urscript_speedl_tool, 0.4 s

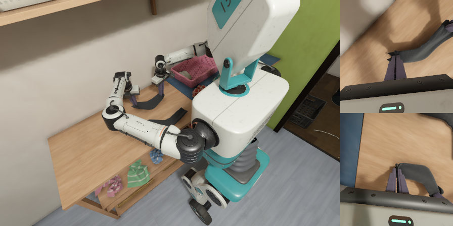R -126 715 826, -11 99 9, -63 0 -78, 4. L -305 713 736, -2 97 23, 100 0 6, 3. Base. Camera 773, -7 75 66, 100 9 0

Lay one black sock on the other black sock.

speedl(in_tool([0.118, 0.025, -0.090, 0.01, 0.05, 0.06]), a=5) # right
rq_move(243) # right
speedl(in_tool([-0.076, 0.080, -0.091, -0.02, -0.05, 0.05]), a=5) # left
rq_move(254) # left
set_base([0.000, 0.000, 0.000])
